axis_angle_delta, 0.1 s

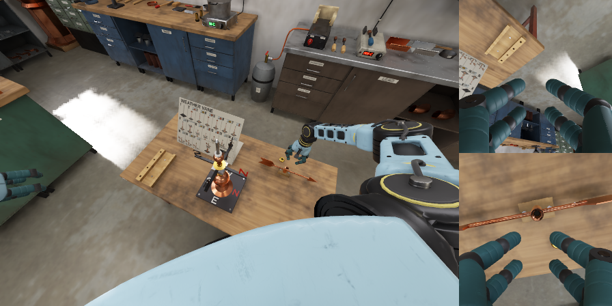R 400 -499 136, -2 3 -100, 83 56 0, 31, tips 19 -24 131, 19 23 131, -19 24 131, -19 -24 131. L 433 421 470, 50 0 -87, -1 100 0, 21, tips 19 19 131, 19 -19 131, -19 -19 131, -19 19 131. Base. Camera 118 -24 853, 51 -18 -84, -34 -94 0

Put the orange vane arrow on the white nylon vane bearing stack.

right position: 0.0 0.0 0.0; rotation: 0.80 0.19 0.57 0.2; gripper: 3.0; index: 0.0 0.0 0.0; ring: 0.0 0.0 0.0
left position: 0.0 0.0 0.0; gripper: 2.1; index: 0.0 0.0 0.0; middle: 0.0 -0.1 0.0; ring: 0.0 0.0 0.0
